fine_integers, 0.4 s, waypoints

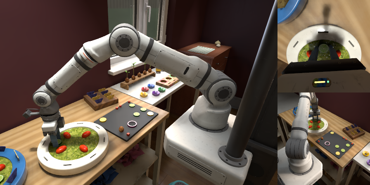R 547 450 853, -1 0 -100, 77 -64 0, 37. Base. Camera -101 689 1406, 56 -69 -45, -77 -64 3
54688,45024,85283,-28447,-13318,155,3658,0,0,0

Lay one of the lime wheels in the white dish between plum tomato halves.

54683,45010,85227,-28424,-13326,86,4561,13,5,-2
